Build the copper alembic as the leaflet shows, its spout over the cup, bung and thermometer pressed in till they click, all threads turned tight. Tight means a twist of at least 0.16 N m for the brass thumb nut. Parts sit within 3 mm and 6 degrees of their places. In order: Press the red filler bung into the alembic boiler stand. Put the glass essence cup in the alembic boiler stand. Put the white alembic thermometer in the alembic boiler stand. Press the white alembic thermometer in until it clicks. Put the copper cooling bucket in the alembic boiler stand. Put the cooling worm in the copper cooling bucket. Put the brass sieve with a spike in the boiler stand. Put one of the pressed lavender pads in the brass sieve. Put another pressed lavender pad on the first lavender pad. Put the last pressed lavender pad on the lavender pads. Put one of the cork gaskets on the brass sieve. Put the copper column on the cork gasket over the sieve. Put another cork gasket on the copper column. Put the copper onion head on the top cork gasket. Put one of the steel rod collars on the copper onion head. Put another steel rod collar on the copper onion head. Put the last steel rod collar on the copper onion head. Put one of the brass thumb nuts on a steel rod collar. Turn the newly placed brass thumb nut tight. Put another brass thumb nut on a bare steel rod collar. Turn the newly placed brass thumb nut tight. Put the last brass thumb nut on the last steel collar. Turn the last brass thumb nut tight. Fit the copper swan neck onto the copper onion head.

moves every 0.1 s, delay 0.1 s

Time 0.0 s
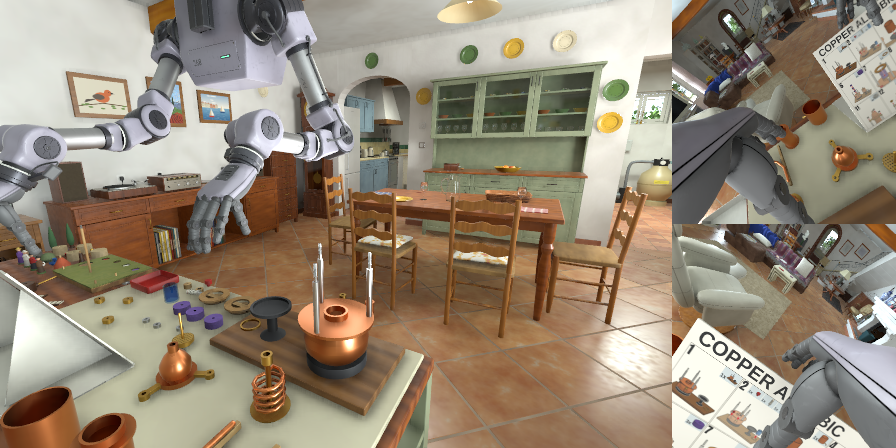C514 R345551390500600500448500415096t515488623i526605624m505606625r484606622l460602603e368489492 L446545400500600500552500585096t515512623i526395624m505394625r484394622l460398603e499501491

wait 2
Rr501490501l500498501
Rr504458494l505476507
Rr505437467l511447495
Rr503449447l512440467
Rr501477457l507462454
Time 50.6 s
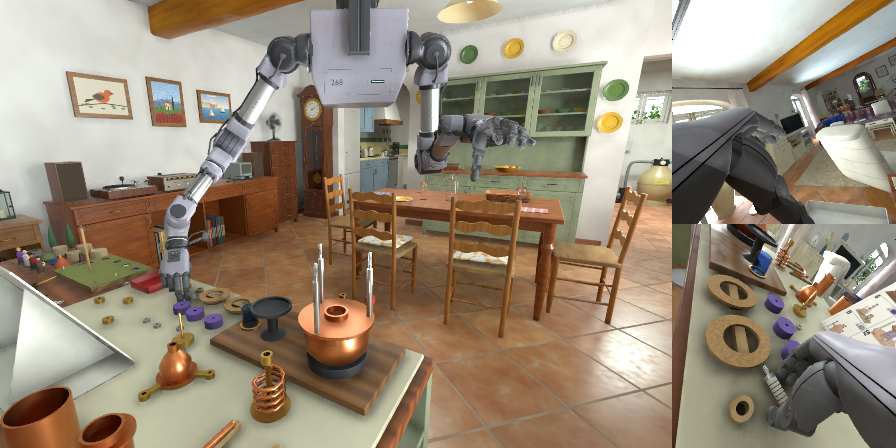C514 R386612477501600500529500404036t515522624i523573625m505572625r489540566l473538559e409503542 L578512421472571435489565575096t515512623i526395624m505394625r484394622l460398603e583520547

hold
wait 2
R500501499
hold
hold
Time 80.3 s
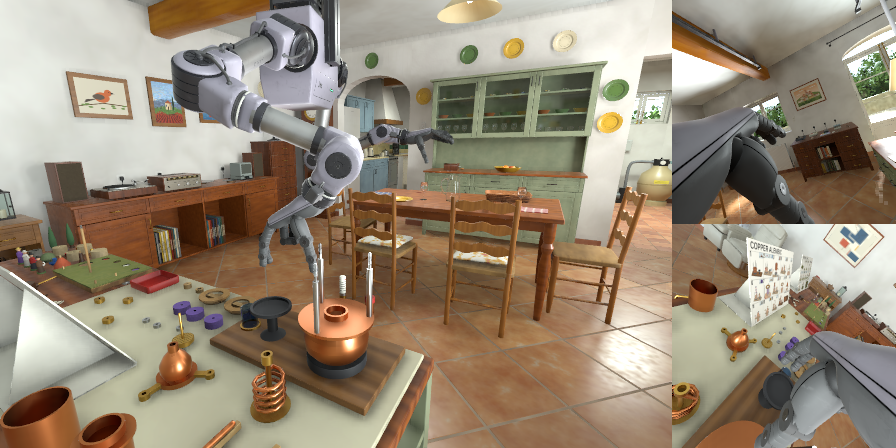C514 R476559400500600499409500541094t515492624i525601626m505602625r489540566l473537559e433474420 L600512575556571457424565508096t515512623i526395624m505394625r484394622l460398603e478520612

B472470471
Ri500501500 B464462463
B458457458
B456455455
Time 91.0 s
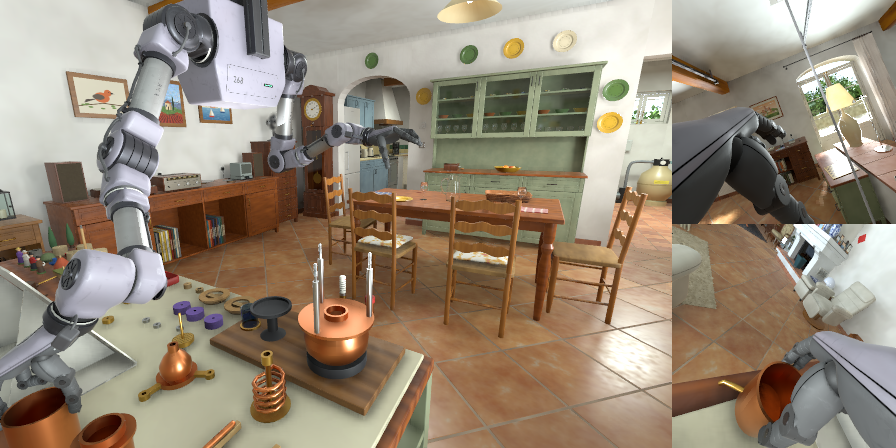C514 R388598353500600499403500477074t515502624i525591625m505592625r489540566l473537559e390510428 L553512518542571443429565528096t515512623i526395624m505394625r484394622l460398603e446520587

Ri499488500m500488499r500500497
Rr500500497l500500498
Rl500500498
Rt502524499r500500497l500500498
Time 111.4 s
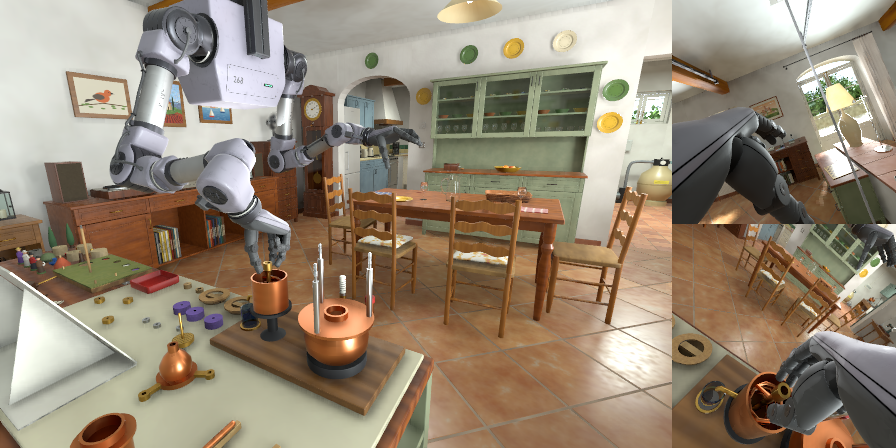C514 R461567421501600501553499585031t515524624i522570626m505570625r489540563l473539556e385517444 L553512518542571443429565528096t515512623i526395624m505394625r484394622l460398603e446520587

Rr500500503l500499503
Rr500500502l500499502
hold
hold
R500488500
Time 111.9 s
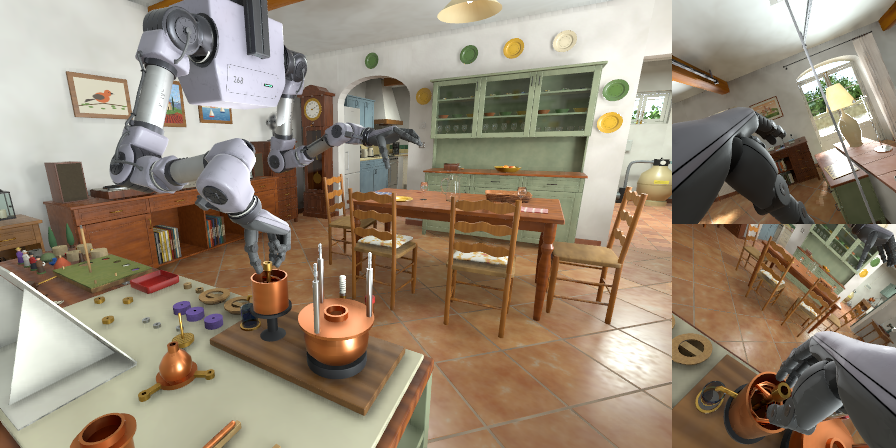C514 R461567421501600501553499585031t515524624i523570626m505569625r489540566l473537559e385517444 L553512518542571443429565528096t515512623i526395624m505394625r484394622l460398603e446520587

R496478500
R479478498m500501500
R461485498t500499500i500501500m500502500
R455492499t500497500i500503500m500503500
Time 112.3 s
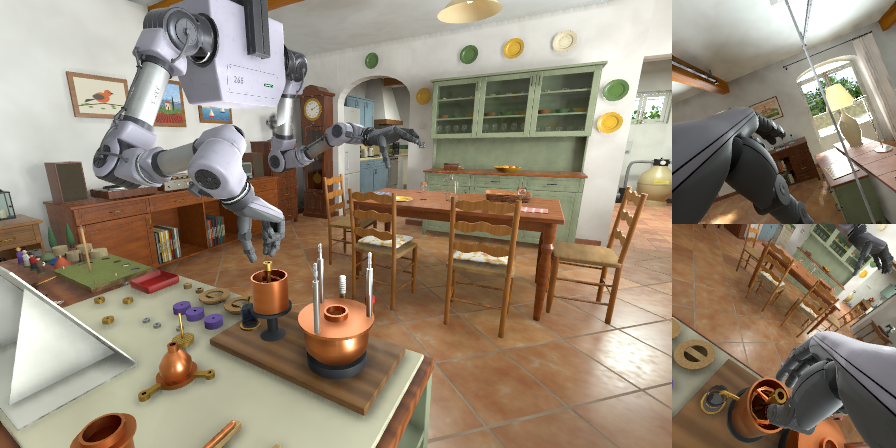C514 R453559421501600501553499585031t515524624i523570626m505570625r489540566l473537559e372510437 L553512518542571443429565528096t515512623i526395624m505394625r484394622l460398603e447520587

R460498499500500500500t500499500i500501500m500501500
R466503499t500496500i500504500m500503500
R468505499t500499500i500501500m500501500
R469506499t500496500i500504500m500504500
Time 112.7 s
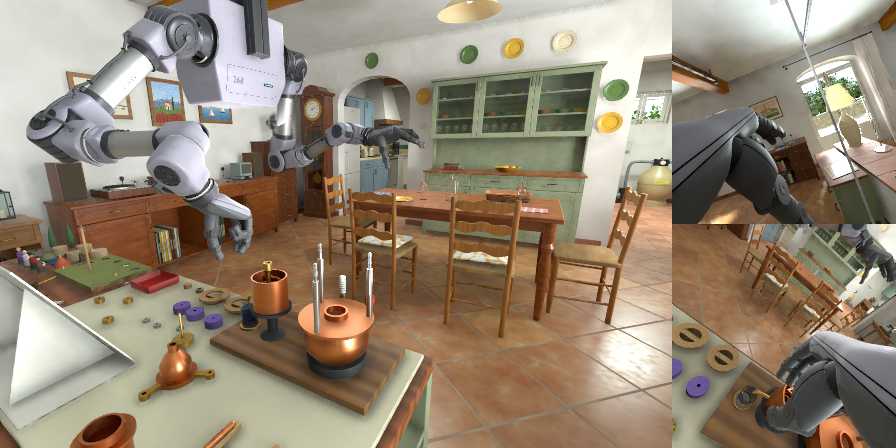C514 R438560421501600500553499585038t515520624i523573626m505573625r489540566l473537559e355493427 L553512518542571443429565528096t515512623i526395624m505394625r484394622l460398603e447520587

R470507499t500499500i500501500m500501500
R472509499t500496500i500504500m500504500
R472511499t500499500i500501500m500501500
R473513499t500496500i500504500m500504500
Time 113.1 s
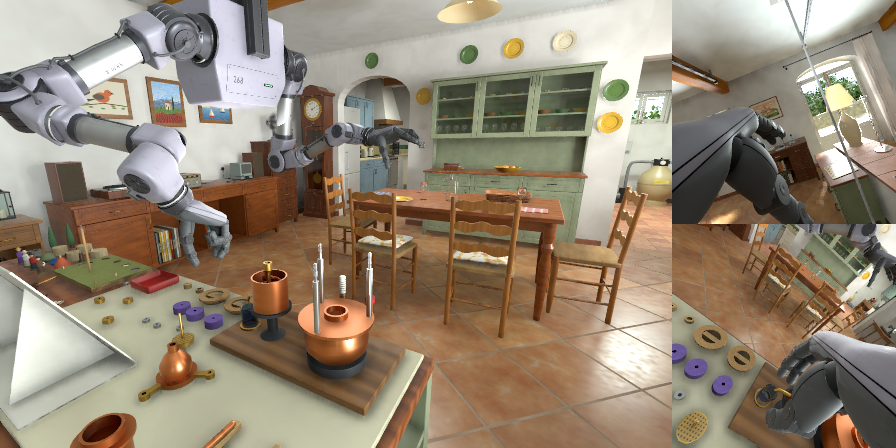C514 R426563420501600501553499585044t515518624i523576626m505576625r489540566l473537559e347479421 L553512518542571443429565528096t515512623i526395624m505394625r484394622l460398603e446520587

R473515499t500499500i500501500m500501500
R472521499500500501500t500496500i500504500m500504500
R473527499499500501500t500493500i501506500m500506500
R477537499t500492500i501507500m500507500
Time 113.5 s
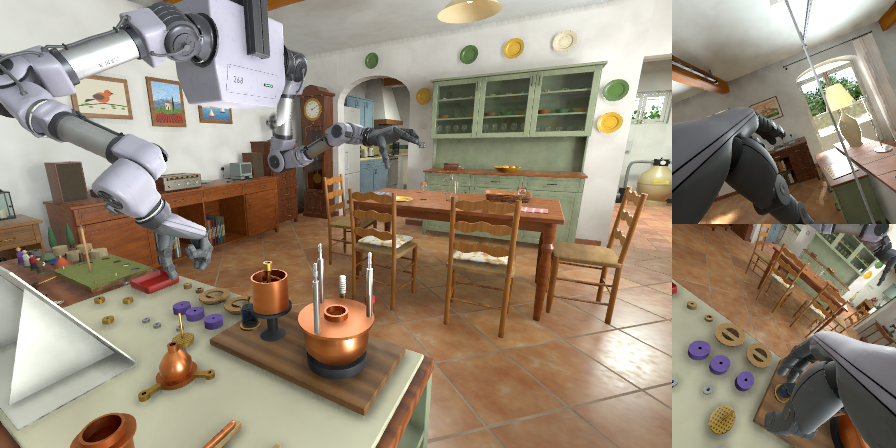C514 R414572420500600500553500585052t515514624i524581626m505581625r489540566l473537559e344476422 L553512518542571443429565528096t515512623i526395624m505394625r484394622l460398603e446520587

R482543499
R490539501
R496529501
R500516500
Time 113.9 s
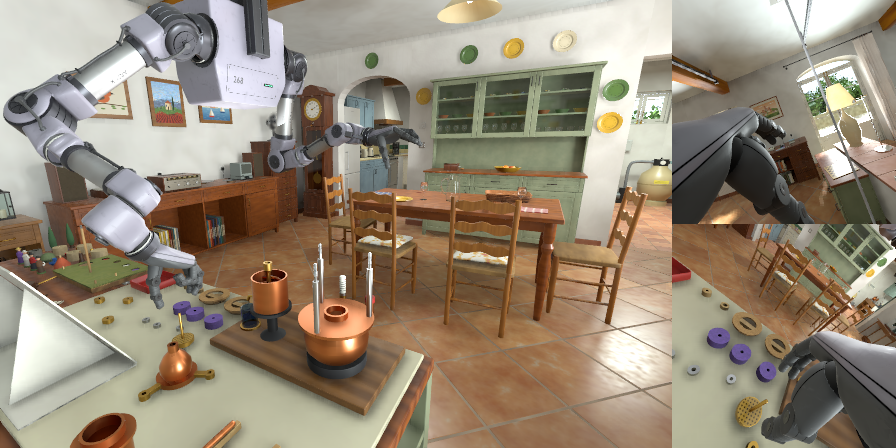C514 R409587420500600500553500585062t515508624i524585626m505585625r489540566l473537559e346491435 L553512518542571443429565528096t515512623i526395624m505394625r484394622l460398603e446520586

hold
hold
hold
R500509500
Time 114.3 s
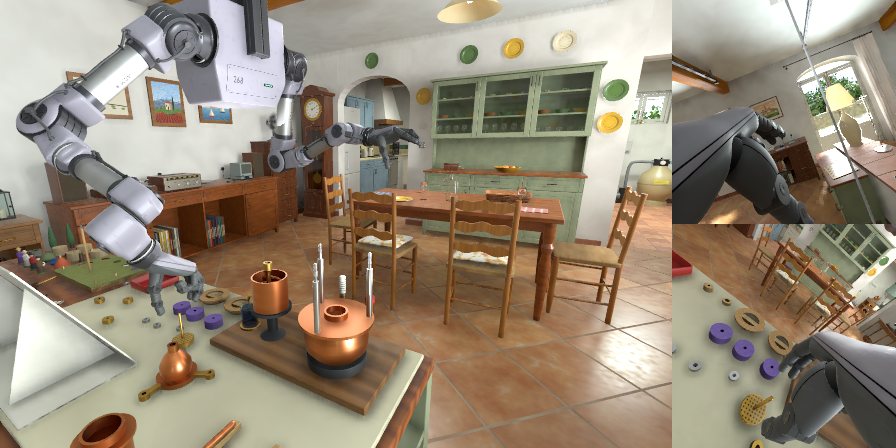C514 R409589420500600500553500585062t515508624i524585626m505585625r489540566l473537559e347493436 L553512518542571443429565528096t515512623i526395624m505394625r484394622l460398603e446520586

R500518500
R501524501
R500524500
R500524500
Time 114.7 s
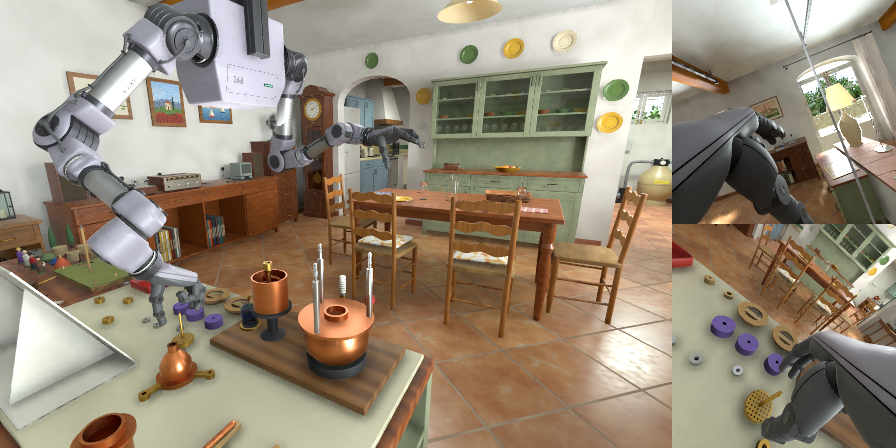C514 R409598420500600500553500585062t515508624i524585626m505585625r489540566l473537559e353500441 L553512518542571443429565528096t515512623i526395624m505394625r484394622l460398603e446520586

R500522500
R500522500
R500521500
R500519501500499500500
